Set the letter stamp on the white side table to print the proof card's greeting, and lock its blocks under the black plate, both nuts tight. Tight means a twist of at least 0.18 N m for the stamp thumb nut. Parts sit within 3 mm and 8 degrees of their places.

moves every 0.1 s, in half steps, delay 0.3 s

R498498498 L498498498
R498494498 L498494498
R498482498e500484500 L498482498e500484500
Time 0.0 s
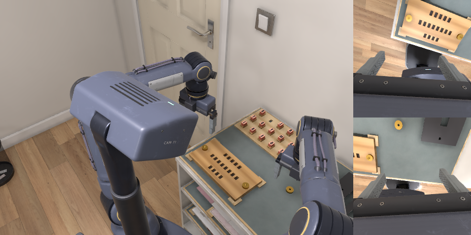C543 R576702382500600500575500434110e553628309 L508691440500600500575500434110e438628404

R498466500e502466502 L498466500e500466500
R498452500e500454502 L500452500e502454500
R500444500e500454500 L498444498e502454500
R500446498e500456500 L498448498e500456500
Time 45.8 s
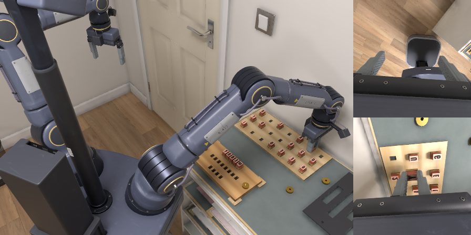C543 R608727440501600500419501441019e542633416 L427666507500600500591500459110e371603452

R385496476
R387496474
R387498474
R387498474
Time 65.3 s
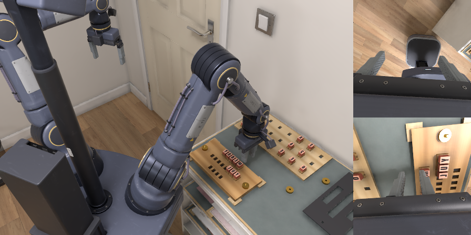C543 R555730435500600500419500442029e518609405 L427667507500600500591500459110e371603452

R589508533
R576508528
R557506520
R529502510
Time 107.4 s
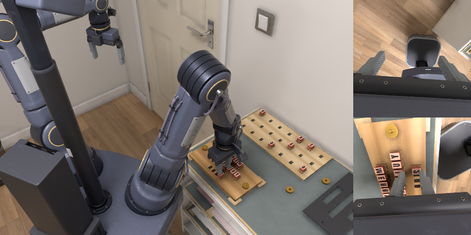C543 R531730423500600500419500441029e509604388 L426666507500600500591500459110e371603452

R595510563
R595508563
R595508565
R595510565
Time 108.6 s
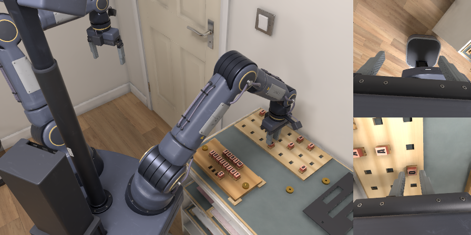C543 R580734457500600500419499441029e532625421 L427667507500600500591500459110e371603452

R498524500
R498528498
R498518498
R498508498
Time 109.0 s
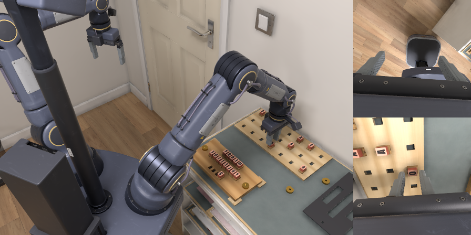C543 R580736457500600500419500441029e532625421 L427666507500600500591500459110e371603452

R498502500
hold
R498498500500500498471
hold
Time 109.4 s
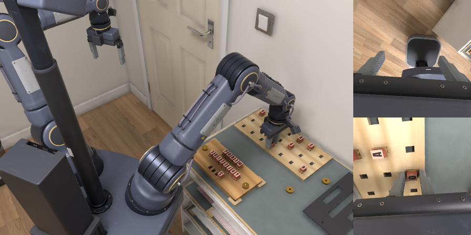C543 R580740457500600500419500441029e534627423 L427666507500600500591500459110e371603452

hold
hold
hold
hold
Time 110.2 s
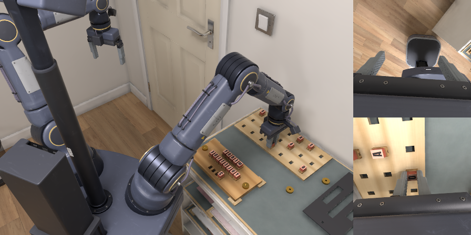C543 R580740457501600500419501441019e533627423 L427666507500600500591500459110e371603452

R428452462
R406474450
R399488446
R395496445
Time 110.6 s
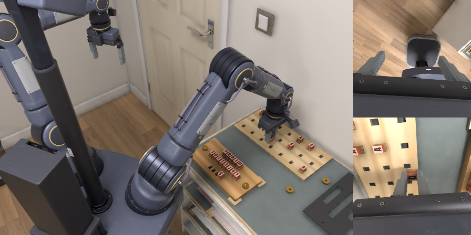C543 R575729455501600500419501441019e529621418 L427666507500600500591500459110e371603452

R397498446
R397498446
R397498446
R398498442
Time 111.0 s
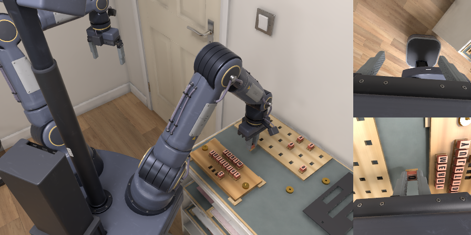C543 R554727444501600500419501441019e519610408 L427666507500600500591500459110e371603452

R406500441
R421510447
R441524459
R468534475
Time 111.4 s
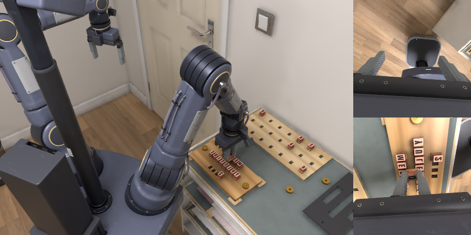C543 R534727432501600500419501441019e510605395 L426666507500600500591500459110e371603452

R490536488
R501522496
hold
hold
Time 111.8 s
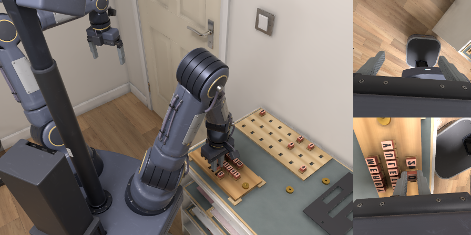C543 R524732425501600500419501441019e509604391 L426666507500600500591500459110e371603452

hold
R500506498
R500512498
R500514498
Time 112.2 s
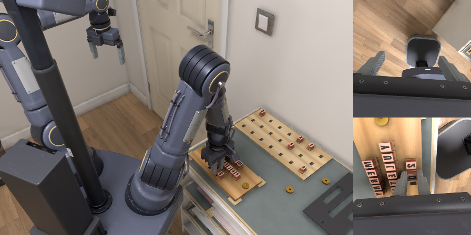C543 R524734425501600500419501441019e510604395 L426666507500600500591500459110e371603452

R499512496
R498508498
hold
hold
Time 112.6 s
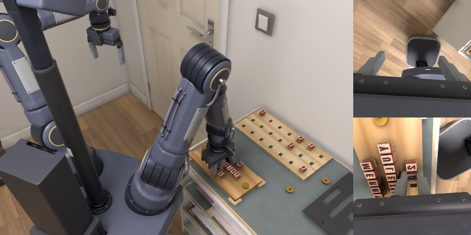C543 R524736425501600500419500441019e511605398 L427667507500600500591500459110e371603452

R500500498500500500514
R500500498500500500510
hold
hold
hold
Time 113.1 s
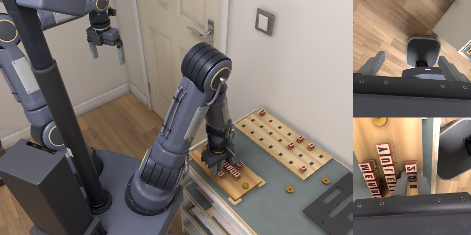C543 R524737425501600500419500441019e511605399 L426667507500600500591500459110e371603452

hold
R498494500
R498474500
R504454501
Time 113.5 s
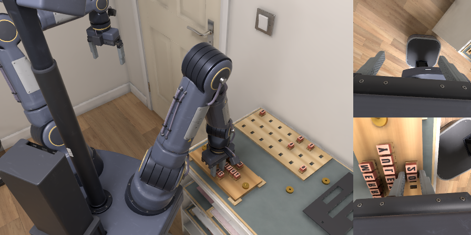C543 R524737424501600500419500441029e511605399 L427667507500600500591500459110e371603452

R533454509
R566470518
R590490527
R602500530
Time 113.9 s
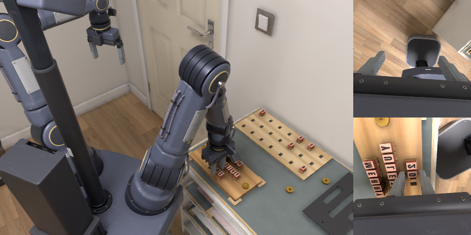C543 R524733425501600500419501441029e509604393 L427667507500600500591500459110e371603452

R606506531e545524550
R606506531e549528547
R604506528
R608504531
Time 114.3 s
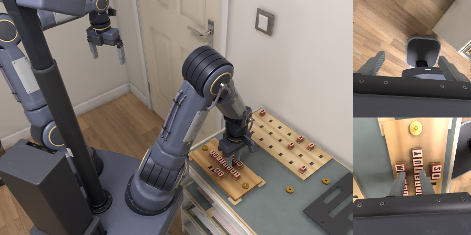C543 R541729430500600500419500441029e512605396 L427667507500600500591500459110e371603452

R608506531
R604506532
R604506530
R608504531
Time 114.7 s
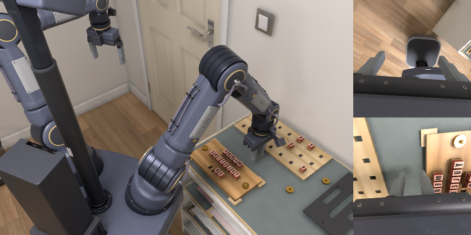C543 R563731437500600500419500441029e523612406 L427667507500600500591500459110e371603452

R606504531
R608504533
R606506533
R604506530
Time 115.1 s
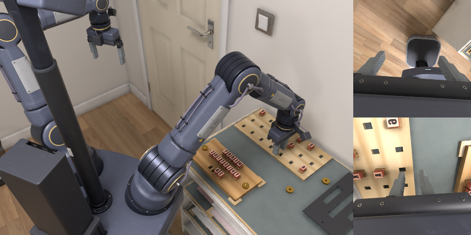C543 R585732443500600500419500441029e533622414 L427667507500600500591500459110e371603452

R590504527
R567502520
R537498510
hold
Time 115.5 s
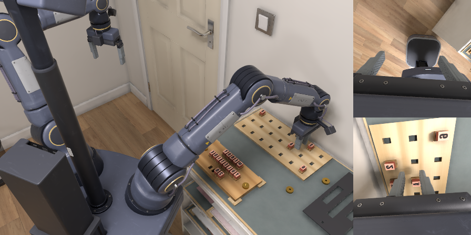C543 R608734450500600500419500441029e544639421 L427666507500600500591500459110e371603452

hold
hold
hold
R498498500
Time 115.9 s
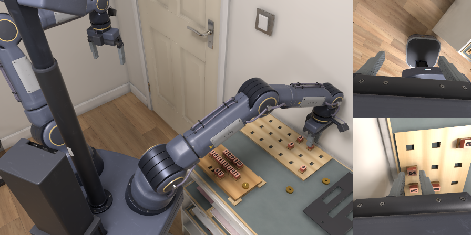C543 R617734453500600500419500442029e549649423 L427666507500600500591500459110e371603452

R498506500
R498518500
R498526500
R498524500
R500514500
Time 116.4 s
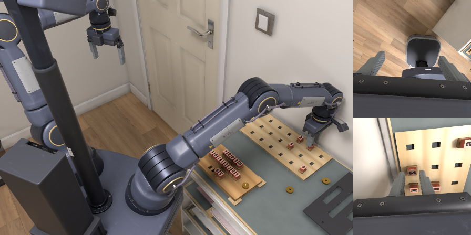C543 R617735453501600500419500441029e549649423 L427666507500600500591500459110e371603452

R498504500
hold
R496498499500500500471
hold
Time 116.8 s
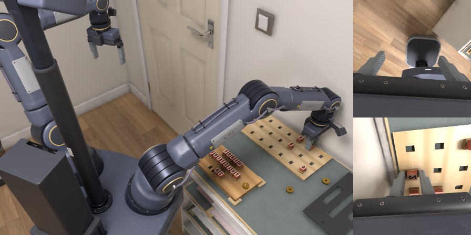C543 R617740453500600500419500441029e550651423 L427666507500600500591500459110e371603452

hold
hold
hold
hold
R498492498
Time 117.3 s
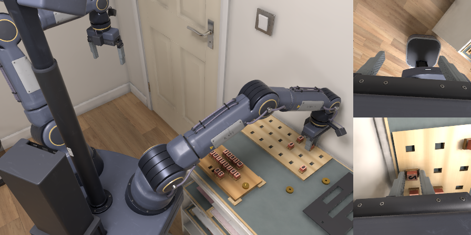C543 R617740453500600500419500441029e550651423 L427666507500600500591500459110e371603452

R496466497
R488438498
R457434493
R421450485
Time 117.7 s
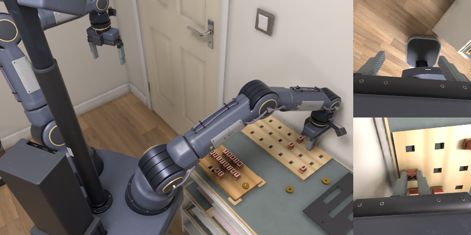C543 R617739453500600500419500441019e550651423 L427666507500600500591500459110e371603452

R396472480
R388488478
R386496478
R384498478
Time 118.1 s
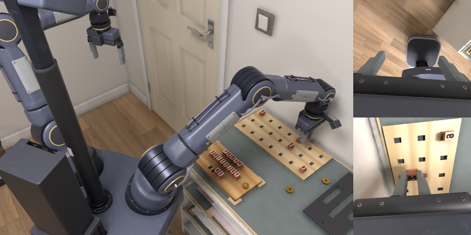C543 R606728451501600500419501441019e544638421 L427666507500600500591500459110e371603452

R382496477
R386496478
R386498480
R384498478
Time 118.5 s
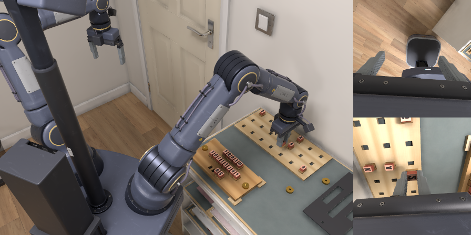C543 R583727447501600500419501441019e531621415 L427666507500600500591500459110e371603452

R384498478e458466456
R388496478e462470455
R386496478e462474459
R387496474
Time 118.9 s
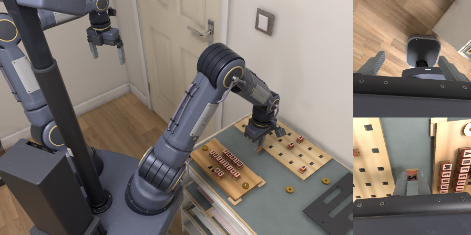C543 R560727442501600500419501441019e520611408 L427666507500600500591500459110e371603452

R389498464
R397502458
R417512456
R442524463
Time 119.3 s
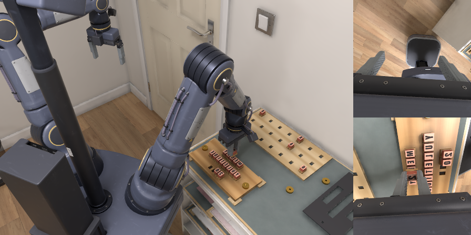C543 R536727437501600500419501441019e512605399 L427667507500600500591500459110e371603452

R470532477
R488536487
R499524496
hold
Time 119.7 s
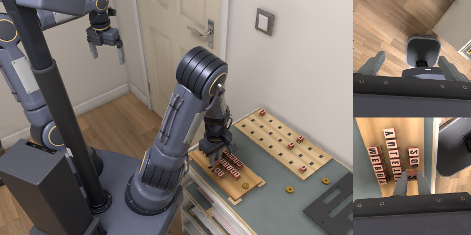C543 R521730429501600500419501441019e508603392 L426666507500600500591500459110e371603452

hold
hold
R500504498
R502510498
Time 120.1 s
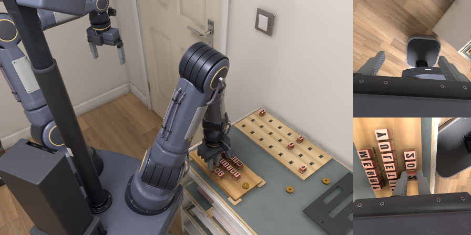C543 R521734429500600500419500441019e510604398 L427667507500600500591500459110e371603452

R502514498
R500512498
hold
R498502498
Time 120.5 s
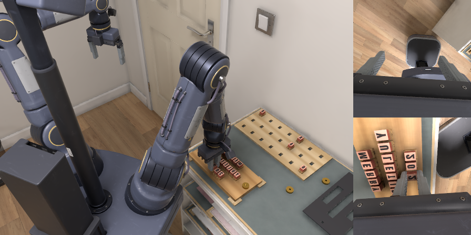C543 R521736429500600500419500441019e510605400 L427667507500600500591500459110e371603452

hold
hold
R500498498500500500514
R500498498500500500510
hold
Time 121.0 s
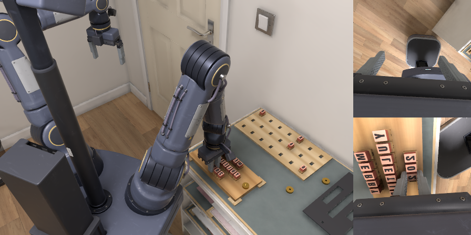C543 R521737429501600500419500441019e511605402 L426667507500600500591500459110e371603452

hold
R498496500
R498476500
R504456499
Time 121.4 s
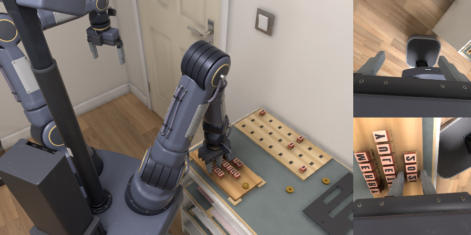C543 R521737428500600500419500441031e511605402 L426666507500600500591500459110e371603452

R531456496
R564470495
R589490496
R601502497
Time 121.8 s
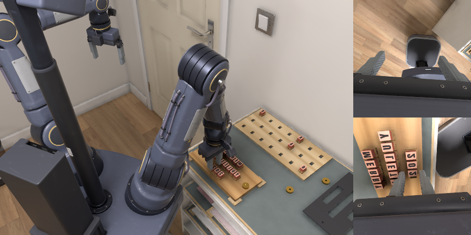C543 R522731429500600500419500441029e509604396 L426666507500600500591500459110e371603452

R605506496
R607506496
R605506496
R605508496
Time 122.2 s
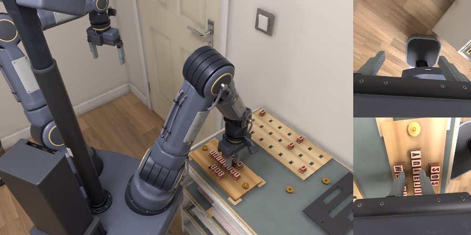C543 R541730428500600500419500442029e512605394 L427667507500600500591500459110e371603452

R605508496
R607506496
R605506496
R603506495
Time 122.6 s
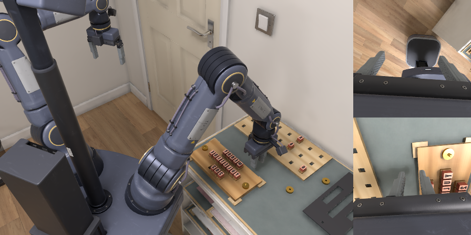C543 R560731428500600500419500441029e520610401 L427666507500600500591500459110e371603452

R605506496
R601506497
R587506496
R564504497
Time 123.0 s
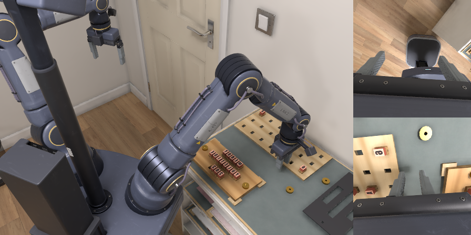C543 R585733427500600500419500441029e531618407 L427666507500600500591500459110e371603452

R535500497
hold
hold
hold
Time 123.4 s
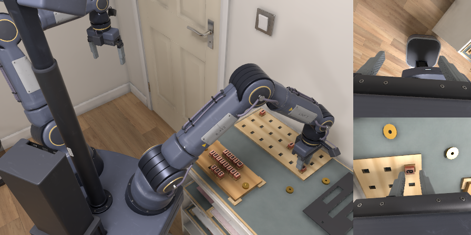C543 R602734427500600500419500441029e540628410 L427666507500600500591500459110e371603452

R498510500
R498524500
R498526500
R496520499
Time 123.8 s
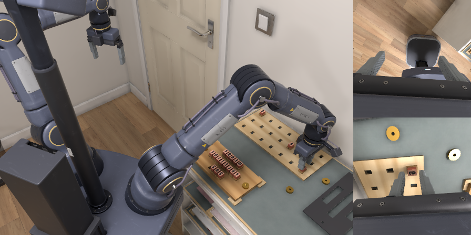C543 R602734427500600500419500441029e541629410 L427666507500600500591500459110e371603452

hold
hold
hold
R498498498500500500471
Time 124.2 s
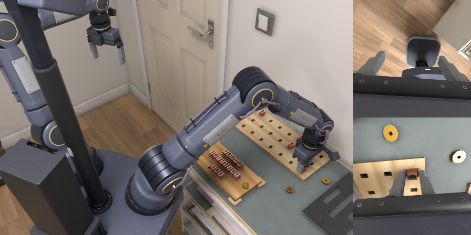C543 R602740427500600500419500441029e543631411 L427666507500600500591500459110e371603452

hold
hold
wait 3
R498480500
R496450501
